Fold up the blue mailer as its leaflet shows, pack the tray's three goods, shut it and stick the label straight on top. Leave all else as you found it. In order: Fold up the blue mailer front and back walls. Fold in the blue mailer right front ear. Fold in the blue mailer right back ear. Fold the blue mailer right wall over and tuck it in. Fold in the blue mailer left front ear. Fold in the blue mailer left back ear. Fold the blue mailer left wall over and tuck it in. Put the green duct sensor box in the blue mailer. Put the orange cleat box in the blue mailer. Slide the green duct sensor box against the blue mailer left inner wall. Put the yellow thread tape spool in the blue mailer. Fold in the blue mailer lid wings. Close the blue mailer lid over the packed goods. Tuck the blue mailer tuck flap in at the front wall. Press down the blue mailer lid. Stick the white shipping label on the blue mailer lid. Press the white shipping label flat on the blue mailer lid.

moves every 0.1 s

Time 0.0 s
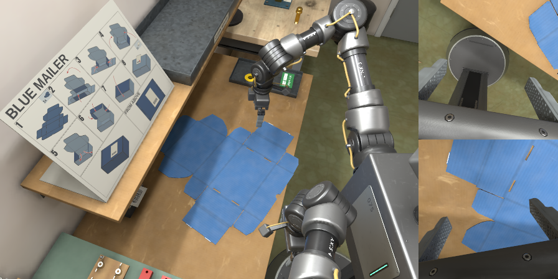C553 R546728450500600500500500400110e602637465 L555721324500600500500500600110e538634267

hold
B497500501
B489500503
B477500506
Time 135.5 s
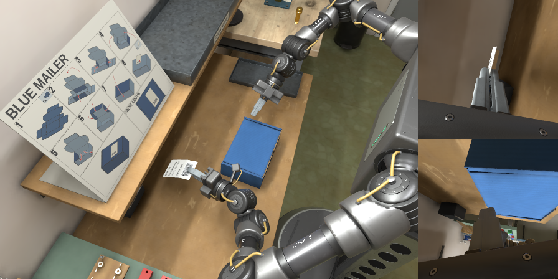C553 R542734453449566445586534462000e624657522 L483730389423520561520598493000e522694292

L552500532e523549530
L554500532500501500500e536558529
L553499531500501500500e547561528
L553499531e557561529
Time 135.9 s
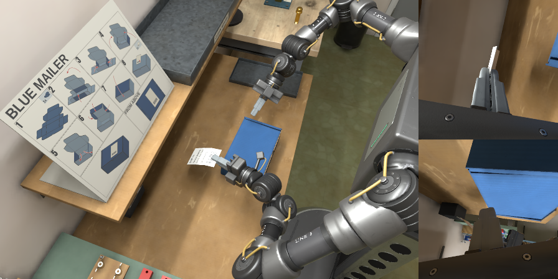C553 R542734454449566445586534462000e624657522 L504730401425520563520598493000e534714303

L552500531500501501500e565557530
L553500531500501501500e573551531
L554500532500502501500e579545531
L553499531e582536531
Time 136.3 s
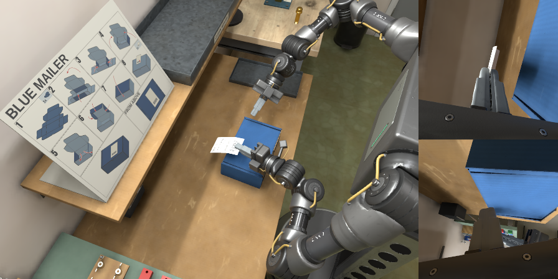C553 R542734454449566445586534462000e624657522 L524730414426520564519598492000e561735316

L553499531e582526531
L551499530501501500500e572516531
L543500525e556508524
L532500519e543504516
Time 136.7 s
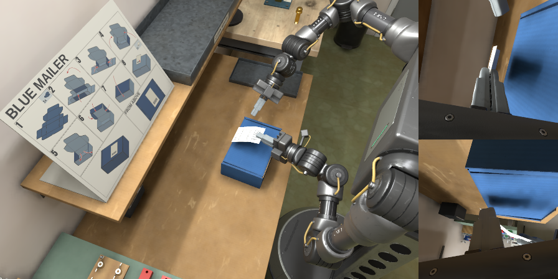C553 R542734454449566445586534462000e624657522 L546729427427519565519598492000e590743327

L517500510500501500500e526501508
hold
L500500500
hold
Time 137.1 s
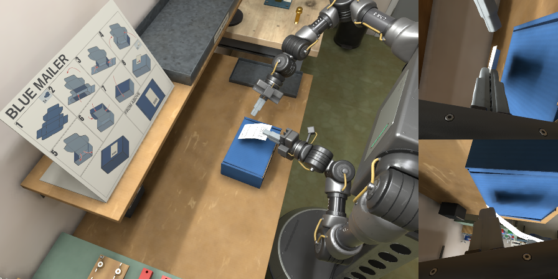C553 R542734454449566445586534462000e624657522 L551729429427519566519598492000e596743329

hold
R498501494 L501504500
R495503488 L501509500
R492505481 L500514500
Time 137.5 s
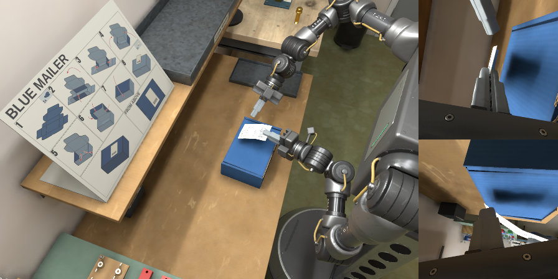C553 R541734452449566445586534462000e622658522 L551731430427519566519598492000e596743329

R490506478 L499516499
R490507477 L501517499
R490507477e480506488 L503516498
R490506477e478505486 L503513499
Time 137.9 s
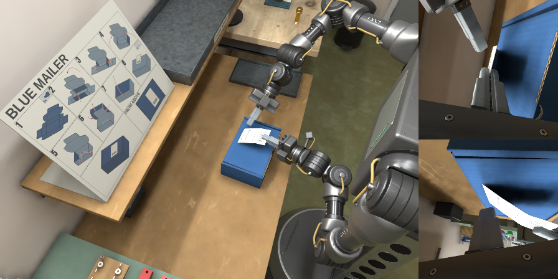C553 R538736444449566445586534462000e615661517 L551737429427519566519598492000e595743326

R491508478 L503510499
R493517484 L503508499
R496524492 L502505499
R499523497
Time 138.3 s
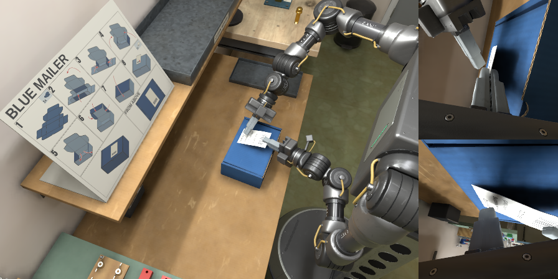C553 R534743436449566445586534462000e609665513 L552741429427519566519598492000e596743325

R500516500 L501500500500500500510
R500508501 L501498500
L501497499500500500520
L499497496
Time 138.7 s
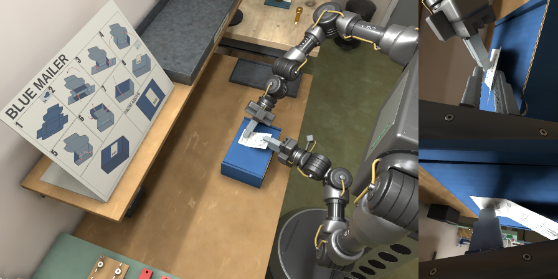C553 R534745436448565445585535462000e610668512 L552740429427519566519598492020e596743325

L498497492
L497498484
L496498477
L496498473
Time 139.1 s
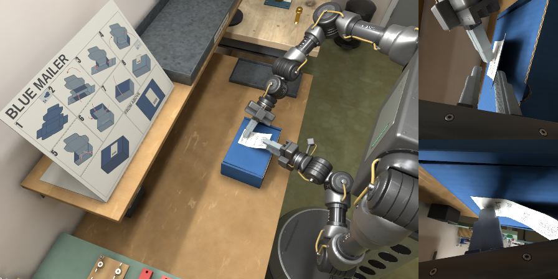C553 R534745436448565444585535461000e610668513 L552739423427520566519598492020e596743319

R501506501 L495498472e491497472
R501502501 L493497472500502500500
R504496500 L489495470501504499510
R517492493 L482493465501509496500
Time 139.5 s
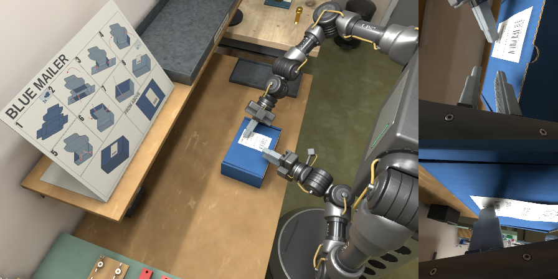C553 R535745436449566445586534462000e610667513 L549738412429520567519598492020e590741307

R529491487e509495507 L475490461502513494518
R527497488 L471488457502516493500
R515506493 L472488458503517493512
R505512498 L471488458502517493500
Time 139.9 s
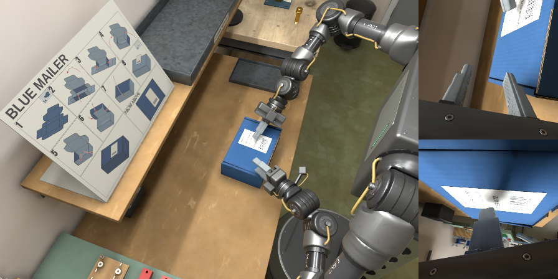C553 R544743432449566445586535462000e613667515 L539734396445523580526596490050e563724279

R502514500 L472488460502517494500
L479491467501514494500
R502506500 L485495476501510496500
R508497497 L492498489
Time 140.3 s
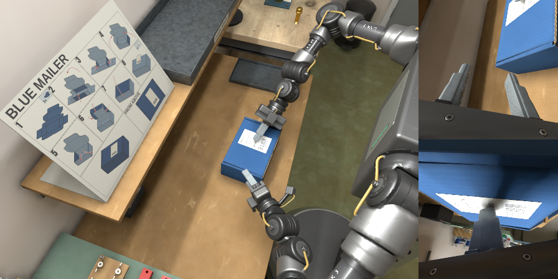C553 R544745432448565445585535462000e613669515 L531730383461524589530594487050e546696260

R516488494 L496500497500502499500
R523489490
R525496489e506499504
R518505492e504505501
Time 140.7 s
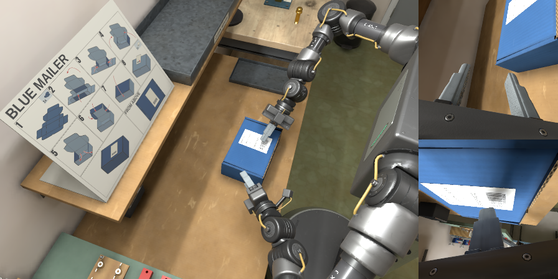C553 R551742429449566445586534462000e616668516 L530730381465525590531594487050e545694259

R507510497
R500512500
R500512500
hold
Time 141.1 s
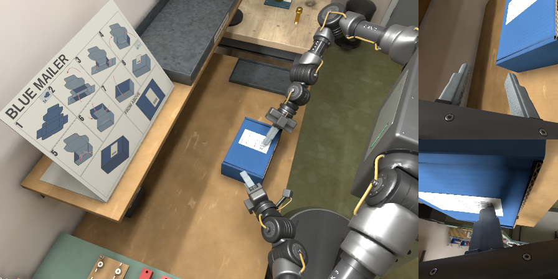C553 R554746428449566445586535462000e617671516 L530730381464525590531594486050e545694259

R501507500
hold
hold
hold
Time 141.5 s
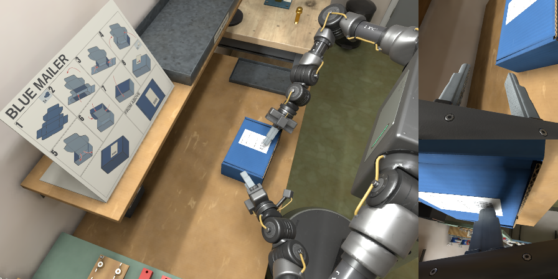C553 R554746428448565445585535461000e617672516 L530730381464525590531594487050e545694259

hold
R501494501
R501481504501500499510
R503472515
